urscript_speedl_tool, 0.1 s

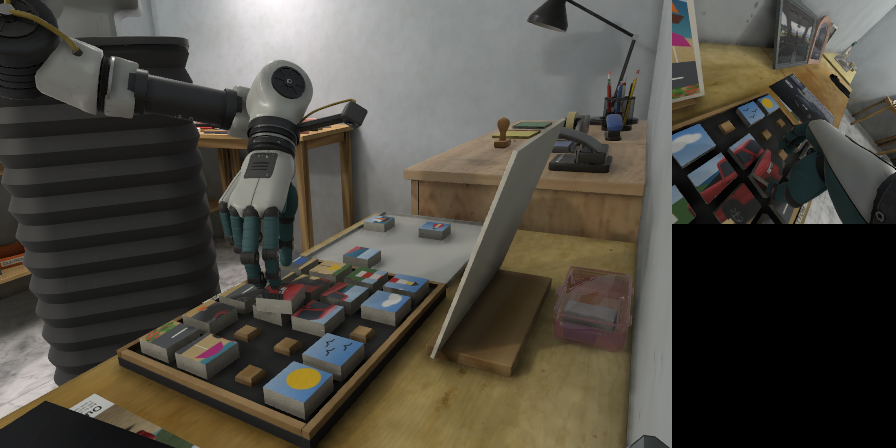R -82 212 527, 0 100 1, -22 1 -98, 50, tips 15 14 124, 24 79 125, 6 80 125, -10 41 66, -21 39 60. Base. Camera 292, -2 29 96, 100 5 0

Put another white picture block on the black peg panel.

speedl(in_tool([0.000, 0.000, 0.000, 0.00, 0.00, 0.00]), a=5)
rq_move(121)
set_thumb([0.000, 0.000, 0.000])
set_index([0.000, 0.000, 0.000])
set_middle([0.000, 0.000, 0.000])
set_ring([0.000, 0.000, 0.000])
set_little([0.000, 0.000, 0.000])
set_base([0.000, 0.000, 0.00])
